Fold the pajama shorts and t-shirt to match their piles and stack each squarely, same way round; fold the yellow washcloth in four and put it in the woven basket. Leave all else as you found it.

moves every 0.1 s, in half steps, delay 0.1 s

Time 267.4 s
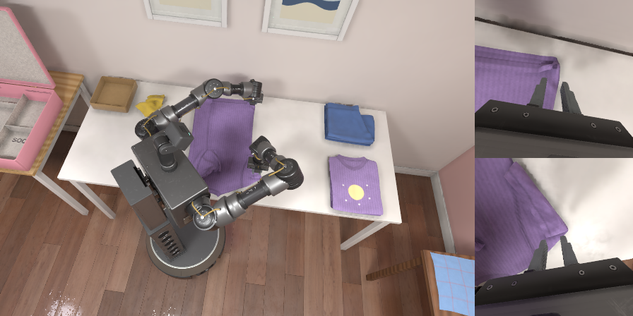C561 R538873433500600500599500486026e560773384 L537873558505592540599501486028e477793510

hold
hold
R500500500 L500500500
R498502500500498500500 L500502500
R498506500500496500500 L500506498
R496510502500494500500 L498510496
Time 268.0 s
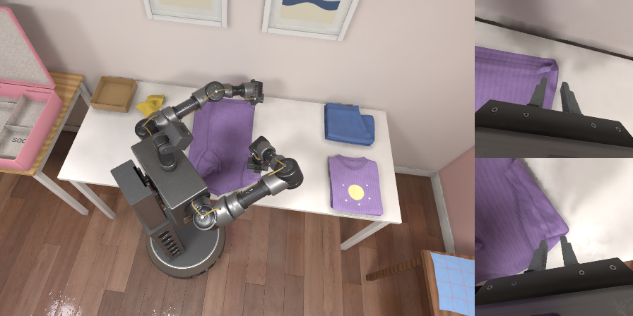C561 R538873433500600500599500488026e560773385 L537873558505591541599500488028e478796509

R498512502500492500500 L500512496
R496512502500492500500 L500512498
R496512502500492500500 L500512498
R496512502500492500500 L498512496
R498512502500492500500 L498512496
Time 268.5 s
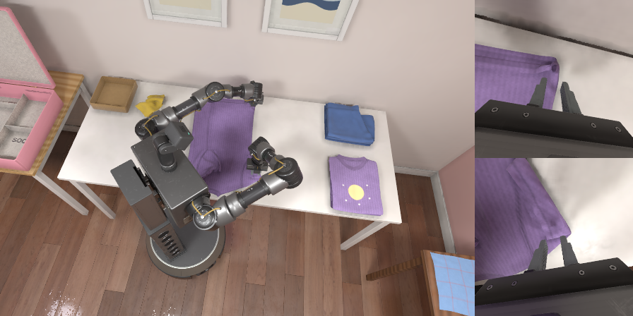C561 R537876434500600500600500494026e560775386 L537876558505591541599500488028e478798509

R498510502500492500500 L500512496
R498512502500492500500 L500512498
R498512502500492500500 L500512496
R498512502500492500500 L498512496
R496512502500492500500 L500512496
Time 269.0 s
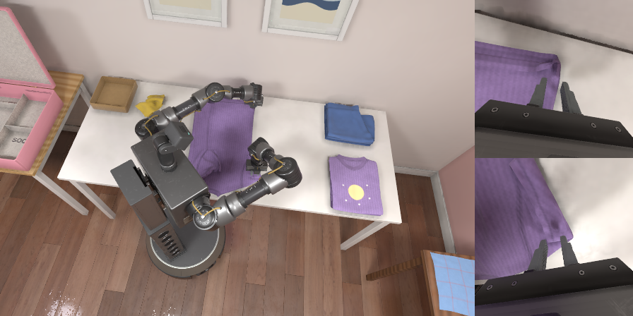C561 R536879435500600500600500502026e560778388 L537880557505591541599500488028e478799510

R496512502500492500500 L500510498
R498512502 L500510498
R500512500502496500500 L498512498498500500500
R498512500 L498512498
R498512500500498500500 L500512500
